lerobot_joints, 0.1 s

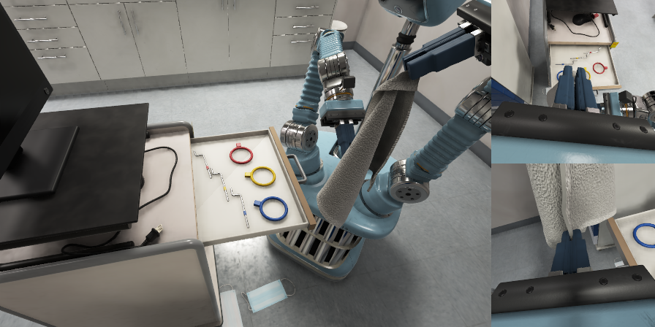R joints 11 -40 41 126 33 36 149, 313 -1 862, 69 55 -47, 62 -78 0, 3. L joints 101 -15 122 38 26 95 154, 378 39 1109, 44 -70 -57, -84 -54 0, 6. Torso joints 187. Camera 812 22 1273, -58 -36 -73, -55 84 2
{"right_j1.pos": 10.9, "right_j2.pos": -40.2, "right_j3.pos": 41.2, "right_j4.pos": 126.3, "right_j5.pos": 33.3, "right_j6.pos": 36.0, "right_j7.pos": 149.5, "right_grip.pos": 3, "left_j1.pos": 101.5, "left_j2.pos": -14.6, "left_j3.pos": 121.5, "left_j4.pos": 37.6, "left_j5.pos": 25.6, "left_j6.pos": 94.5, "left_j7.pos": 153.8, "left_grip.pos": 7, "t1.pos": 186.6}

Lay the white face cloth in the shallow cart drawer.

{"right_j1.pos": 11.0, "right_j2.pos": -41.7, "right_j3.pos": 39.3, "right_j4.pos": 124.5, "right_j5.pos": 32.1, "right_j6.pos": 40.1, "right_j7.pos": 149.9, "right_grip.pos": 0, "left_j1.pos": 102.3, "left_j2.pos": -15.2, "left_j3.pos": 121.7, "left_j4.pos": 37.0, "left_j5.pos": 26.3, "left_j6.pos": 94.7, "left_j7.pos": 153.7, "left_grip.pos": 7, "t1.pos": 186.7}
